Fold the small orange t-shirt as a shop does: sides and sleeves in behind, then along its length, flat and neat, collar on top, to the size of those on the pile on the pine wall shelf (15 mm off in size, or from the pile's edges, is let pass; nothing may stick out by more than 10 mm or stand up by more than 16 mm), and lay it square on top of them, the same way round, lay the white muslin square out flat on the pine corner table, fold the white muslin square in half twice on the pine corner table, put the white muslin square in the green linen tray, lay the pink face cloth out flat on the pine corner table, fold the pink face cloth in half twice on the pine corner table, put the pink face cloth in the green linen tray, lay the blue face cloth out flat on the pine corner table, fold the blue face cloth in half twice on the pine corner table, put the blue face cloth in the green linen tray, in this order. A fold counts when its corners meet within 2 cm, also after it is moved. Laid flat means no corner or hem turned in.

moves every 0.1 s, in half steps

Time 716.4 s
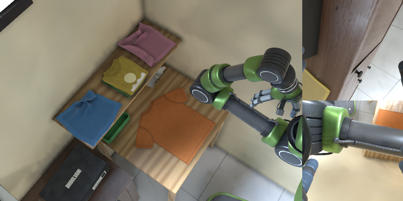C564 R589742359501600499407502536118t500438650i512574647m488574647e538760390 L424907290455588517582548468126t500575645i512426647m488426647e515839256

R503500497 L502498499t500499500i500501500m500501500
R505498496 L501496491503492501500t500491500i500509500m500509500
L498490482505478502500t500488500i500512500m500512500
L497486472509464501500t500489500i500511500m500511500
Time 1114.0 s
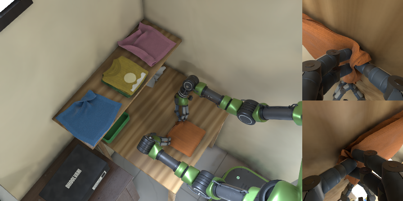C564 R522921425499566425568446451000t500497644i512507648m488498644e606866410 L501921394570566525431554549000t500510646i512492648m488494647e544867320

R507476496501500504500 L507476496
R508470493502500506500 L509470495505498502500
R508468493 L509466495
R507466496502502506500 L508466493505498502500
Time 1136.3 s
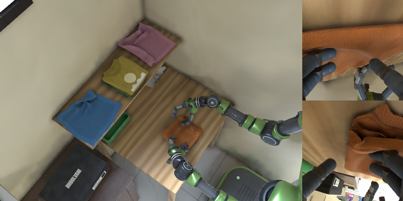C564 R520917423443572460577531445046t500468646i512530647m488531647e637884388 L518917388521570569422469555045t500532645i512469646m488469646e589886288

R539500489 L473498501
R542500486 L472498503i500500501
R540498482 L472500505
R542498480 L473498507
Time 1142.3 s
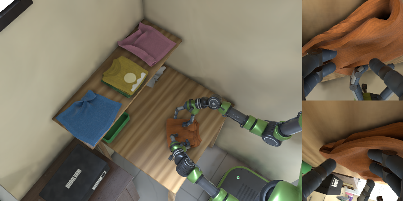C564 R521918421443572460577531445045t500468646i512529646m488531647e639885387 L521918393521570569422469555045t500532645i512470647m488469646e588886289

R526498485i500503501 L484500491
R528498482 L484500491
R527500480 L484500491
R526500478 L484500491
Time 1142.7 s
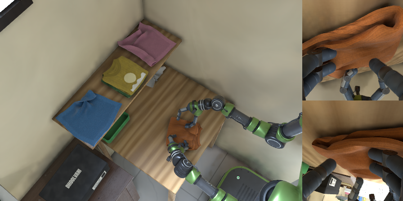C564 R525918419443572460577531445045t500468646i512530647m488531647e643885384 L518918392521570569422469555045t500532645i512470647m488469646e587886290

R526500478i500503500 L485500493
R525498479 L485498494
R525500479i500504500 L486500496
R521500480 L489500498
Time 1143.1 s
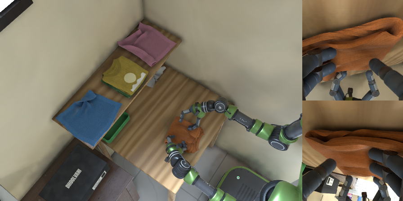C564 R529918416443572460577531445045t500468646i512530646m488531647e647886382 L516918391521570569422469555045t500532645i512469647m488469646e586886290

R517500482 L491498499
R511494488 L494494500
R506488492 L497488499
R503484497 L500484500
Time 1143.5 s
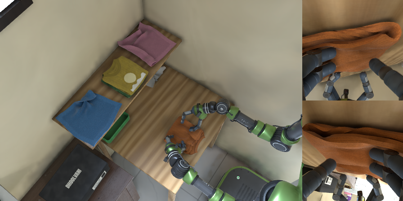C564 R531917414443572460577531445046t500468646i512531646m488531647e649886380 L514917391521570569422469555045t500532645i512469647m488469646e585886291

R501480497 L500478500
R502470499i500502501 L502472499
R502462499i500499500 L502464499
R502458499i500498500 L502458499
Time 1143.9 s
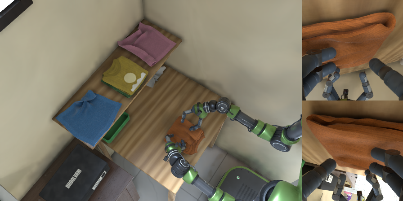C564 R531913414443572460577531445047t500468646i512533647m488531647e649886380 L514913391521570569422469555045t500532645i512469647m488469646e585886291

R503456501 L499458496
R507464508 L486466477
R515474520i500499500 L470480455
R522482528 L457490436
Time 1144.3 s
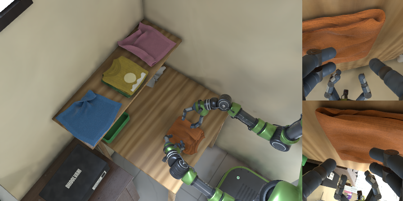C564 R532908416443572460577531445046t500468646i512531647m488531647e648886381 L512908387521570569422469555045t500532645i512469647m488469646e584886291

R525486531 L452496428
R526486533 L450498426
R524488532 L453498429
R518492523 L466498448
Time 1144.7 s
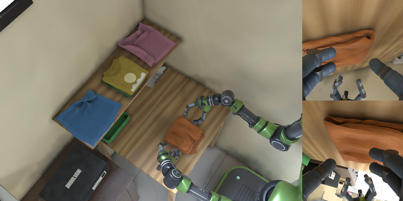C564 R536906421443572460577531445046t500468646i512531647m488531647e649886381 L504908376521569569422469555045t500532645i512469647m488469646e583886291

L479498469
hold
hold
hold
hold
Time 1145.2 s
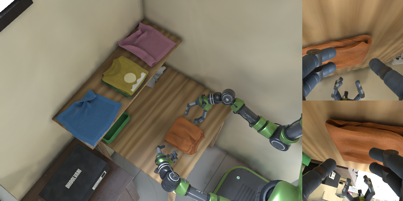C564 R536905422443572460578531445046t500468646i512531647m488531647e649886382 L502908374521570569422469555045t500532645i512469647m488469646e582886291

R493504492 L520502523
R483508482 L537504547
R477514476 L550506567
R476516472 L555504576
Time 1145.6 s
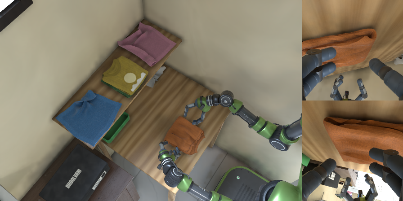C564 R534907420443572460578531445046t500468646i512531647m488531647e648886382 L507909381521570568422469555045t500532645i512469647m488469646e583886291

R476516472 L558504577
R476516472 L555506574
R482522479 L541516554
R491530486 L525526530
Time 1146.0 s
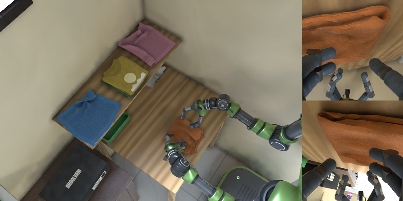C564 R530910416443572460578531445046t500468646i512531647m488531647e647886381 L515910391521570568422469555045t500532645i512469647m488469646e585886291

R498534494 L510534511
R501536497 L505536502
R502530499 L502530499
R500524500 L502522499
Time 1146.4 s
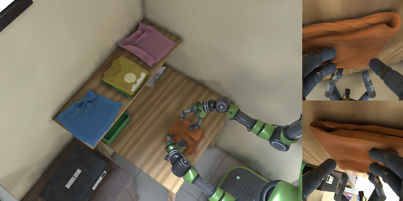C564 R530916416443572460578531445046t500468646i512531647m488531647e648886381 L515916392521570569423469555045t500532645i512469647m488469646e585886291

R502518499 L501516497
R502514499 L501512497
R506508494 L506510494
R513504489 L511504490
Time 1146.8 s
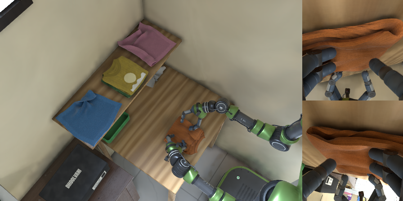C564 R530918415443572460577531445045t500468646i512530647m488531647e648886381 L516918392521570569422469555045t500532645i512470647m488469646e585886291

R521500482 L520502483
R528500476 L526500478
R533500472 L531500475i500499500
R535500471 L533500474
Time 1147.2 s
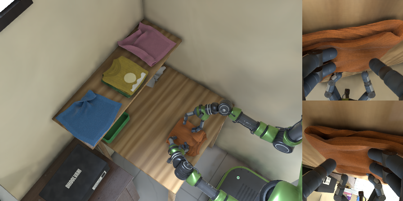C564 R534918412443572460577531445045t500468646i512529646m488531647e652886378 L519918389521570569422469555045t500532645i512471646m488469646e589886288

R537500471i500502500 L533500474
R535500471 L531500475
R537500471i500503500 L531498475i500498501
R535498471 L533498474i500497501
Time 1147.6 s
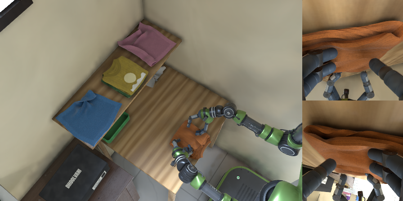C564 R540918408443572460577531445045t500468646i512529646m488531647e658886375 L524918385521570569422469555045t500532645i512471646m488469646e594886284

R537498471 L533500474
R535500471i500503501 L531500475
R528500478i500503501 L526500478
R521500482 L521498482i500497500
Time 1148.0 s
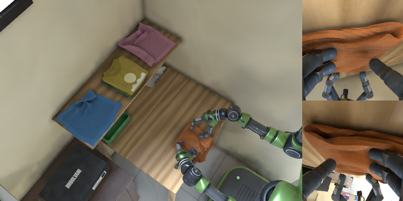C564 R545918404443572460577531445045t500468646i512530646m488531647e663886371 L529918381521570569422469555045t500532645i512470647m488469646e598886281

R513492489 L513494489
R507486496 L507488496
R503482497i500503500 L503482497i500497501
R502476499 L501476497
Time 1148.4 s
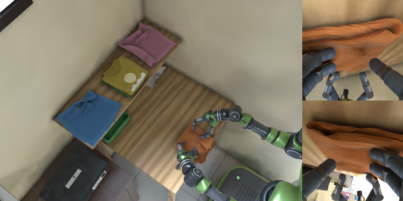C564 R546916403443572460577531445046t500468646i512532647m488531647e665886370 L530916380521570569422469555046t500532645i512468647m488469646e600886280

R506468498i500501500 L502468495i500499500
R509462497i500498500 L504460492i500502499
R511456496 L504454488
R511452496 L506452487i500502500
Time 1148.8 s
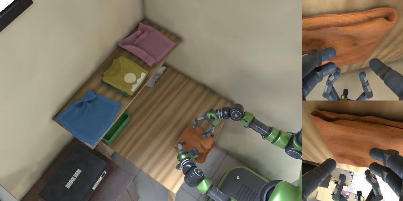C564 R547910403443572460577531445046t500468646i512531647m488531647e665886370 L530910379521570569422469555046t500532645i512469646m488469646e600886279

R511450496 L506452485
R511452496 L506454487
R509466497 L503466490
hold
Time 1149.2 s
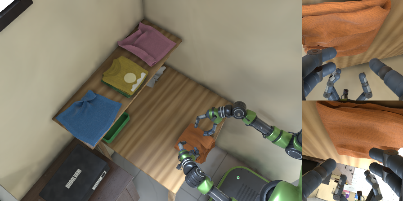C564 R548904402443572460577531445046t500468646i512531647m488531647e666886370 L531904378521570569422469555045t500532645i512470647m488469646e601886279

hold
R502496499 L501496497
hold
hold
B496500500
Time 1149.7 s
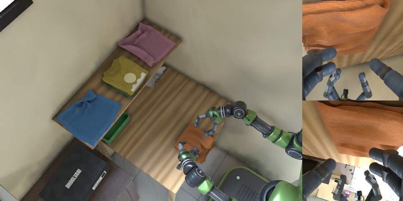C564 R548903402443572460577531445046t500468646i512531647m488531647e666886370 L531903377521570569422469555045t500532645i512470647m488469646e601886279

B483500500
B469500500
B462500500
B467500500
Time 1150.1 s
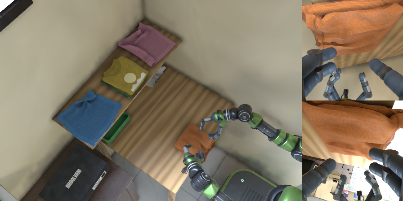C564 R557903396443572460578531445046t500468646i512531647m488531647e675886363 L539903371521570569423469555045t500532645i512470647m488469646e610886273

B481500500
hold
L487508511
hold
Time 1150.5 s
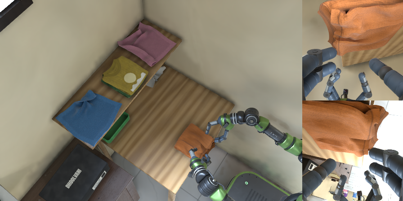C564 R561903393443572460577531445046t500468646i512531647m488531647e678886361 L543903368521570569422469555045t500532645i512470647m488469646e613886270

hold
hold
hold
hold
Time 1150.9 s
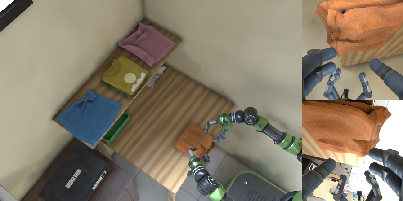C564 R561903393443572460577531445046t500468646i512531647m488531647e678886361 L544903368521570569423469555045t500532645i512470647m488469646e614886270

hold
hold
hold
hold
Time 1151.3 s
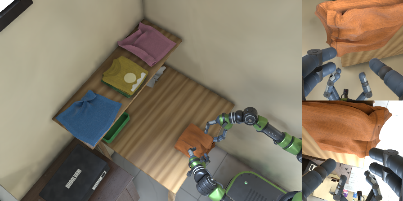C564 R561903393443572460578531445046t500468646i512531647m488531647e678886361 L543903368521570569422469555045t500532645i512470647m488469646e614886270

hold
R512498492507500508500t500494500i500506500m500506500 L511498490505500509500t500506500i500494500m500494500
R520498485511500515500t500486500i500514500m500514500 L520498485510500516500t500514500i500485500m500486500
R530498477516500522500t500478500i500522500m500522500 L530498477514498523500t500522500i500477500m500478500
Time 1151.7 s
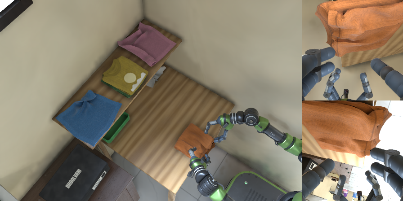C564 R562903393441571462577535446055t500463646i512535647m488535647e681885359 L544903367519569570424466555054t500537645i512465647m488465647e616885268

R535496473519500525500t500477500i500523500m500523500 L533496474517498526500t500522500i500477500m500477500
R535496473519500525500 L535496473518500528500t500516500
R536496475519502525500 L533496474520500527500
R532498476519502525500 L531498475518500528500t500503500
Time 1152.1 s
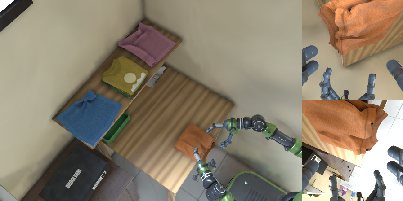C564 R567903389432566469571550450099t500441646i512557647m488557647e691882353 L549902364509564576430450551098t500558646i512443647m488443647e625882261

R532500476520502527500 L531500475517498526500
R530504477519500525500 L530504477517498526500
R531508479519502525500 L529508480519498525500
R528512482519502525500 L527514480519500525500
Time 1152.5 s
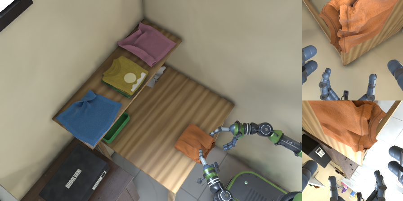C564 R571903385423559476563564456100t500441646i512558647m488558647e701878349 L554903360500557582437436545099t500559646i512443647m488442647e633878255

R526516483518502523500 L525516481519500525500
R525518485518502523500 L523516482517500526500
R525518485519502525500 L521518482517498526500
R525520485519502525500 L522518484517498526500
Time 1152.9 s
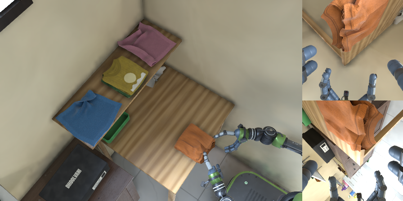C564 R575905382416551481554575463100t500441646i512558647m488558647e707875347 L558905358493549587447424538099t500559646i512443647m488442647e638875251

R523522486519502525500 L522522484519498525500
R523526486519502525500 L522526484519498525500
R521530488519504525500 L521532487520498527500
R520536489520504527500 L519536487518498528500
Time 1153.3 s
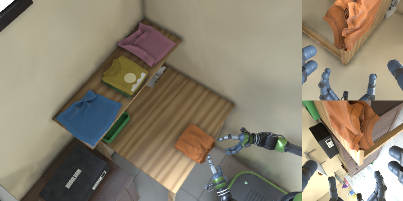C564 R579909380410541487543585471100t500441646i512558647m488558647e710874347 L561909355487539591458415530099t500559646i512443647m488442647e640874249

R518540490520504527500 L517540488518498528500
R516544490519502525500 L515544489517498526500
R515548493517502524500 L514546491517498524500
R511550494516502522500 L511550494516498522500
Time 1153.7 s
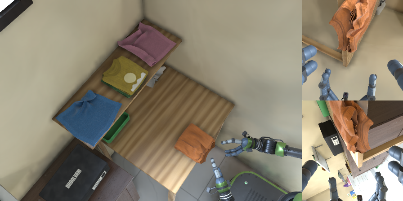C564 R581914378405530491531592478100t500441646i512558647m488558647e709875350 L564914354482529594469408522099t500559646i512443647m488442647e638875249

R506552498513502519500 L505552496513498519500
R502556499512502517500 L502556499512500517500
R498558501511500515500 L499558503511500515500
R496558501511500513500 L497558503511500513500
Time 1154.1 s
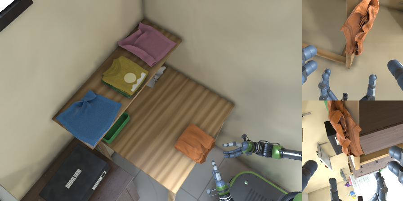C564 R582922378402520494521597485100t500441646i512558647m488558647e704878353 L565922353478520596479403515099t500559646i512443647m488442647e632878253

R497556503511500513500 L497556503509500514500
R497540503 L497540503
hold
L500508500
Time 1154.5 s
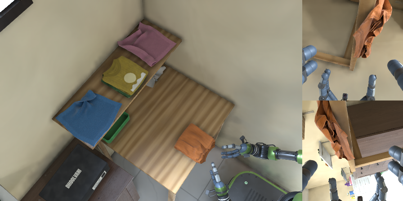C564 R581931379401514495514598490100t500441646i512558647m488558647e697881355 L564931354477513596486402510099t500559646i512443647m488442647e627881258

hold
hold
hold
L500500500
hold
